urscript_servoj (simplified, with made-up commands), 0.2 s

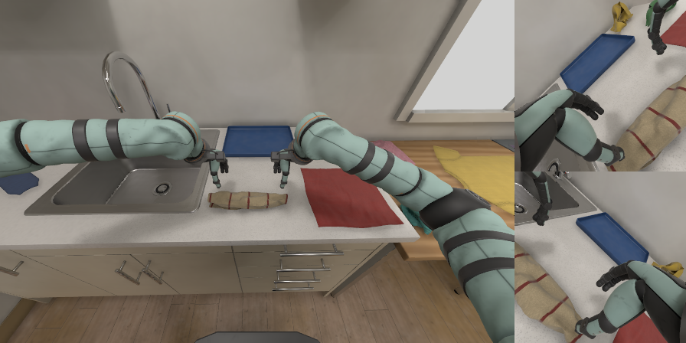R joints 71 43 -44 109 92 -109 100, 515 -66 1006, -13 15 -98, 98 13 -11, 57, tips 13 4 105, 17 72 105, 4 74 105. L joints 98 63 -82 113 93 -72 94, 514 106 1007, -13 -15 -98, -99 13 11, 56, tips 13 -6 105, 17 -74 105, 3 -74 105. Torso joints 234. Base. Head 0 35. Camera 154 0 1364, 73 0 -68, 0 -100 0
right: servoj([1.2479, 0.7585, -0.7736, 1.9008, 1.6005, -1.9049, 1.7394])
right: rq_move(76)
right: set_thumb([0.013, 0.004, 0.105])
right: set_index([0.017, 0.072, 0.105])
right: set_middle([0.004, 0.074, 0.105])
left: servoj([1.7077, 1.1024, -1.4288, 1.9648, 1.6279, -1.2629, 1.6396])
left: rq_move(79)
left: set_thumb([0.013, -0.006, 0.105])
left: set_index([0.017, -0.074, 0.105])
left: set_middle([0.003, -0.074, 0.105])
set_torso([0.234])
set_base([0.000, 0.000, 0.0000])
set_head([0.0000, 0.6109])

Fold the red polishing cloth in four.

right: servoj([1.2501, 0.7830, -0.7560, 1.9161, 1.6062, -1.9393, 1.7587])
right: rq_move(100)
right: set_thumb([0.013, 0.008, 0.105])
right: set_index([0.017, 0.068, 0.105])
right: set_middle([0.004, 0.069, 0.105])
left: servoj([1.7228, 1.1197, -1.4294, 1.9682, 1.6309, -1.2823, 1.6588])
left: rq_move(104)
left: set_thumb([0.013, -0.009, 0.105])
left: set_index([0.018, -0.071, 0.105])
left: set_middle([0.003, -0.069, 0.105])
set_torso([0.235])
set_base([0.000, 0.000, 0.0002])
